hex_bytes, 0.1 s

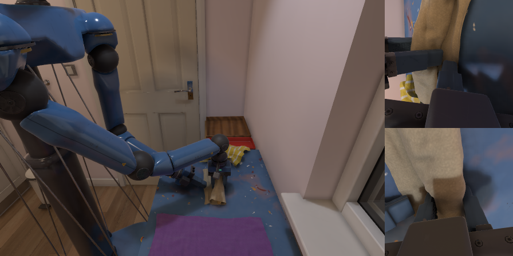R 87 668 669, 0 100 0, 100 0 -5, 41. L 19 668 674, 83 56 -4, -56 83 2, 0. Base. Camera 1504, -2 48 87, 100 5 0

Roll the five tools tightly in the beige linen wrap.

7FD82B7FD800800800926800800800800800800FFF800800800
